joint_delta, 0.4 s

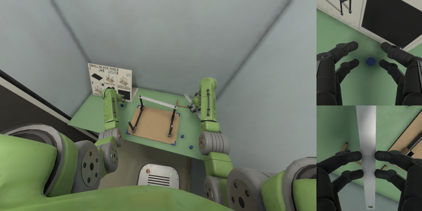R joints 2 -2 68 39 47 -131 -72, 550 -214 173, 1 -1 -100, -46 89 -1, 19, tips 19 -19 130, 18 16 130, -18 16 130, -18 -18 131. L joints 24 17 13 67 25 -79 109, 631 427 77, 46 16 -87, 34 -94 1, 39, tips 19 27 146, 18 -27 147, -18 -27 147, -18 28 146. Torso joints 803. Base. Camera 105 10 838, 56 7 -83, 12 -99 0

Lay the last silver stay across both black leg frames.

R385495584465562412514485t500507496i500489494m500487493r500514492 L498500497498487513502501t500500500i500499499m500500500r500500500 B500500500
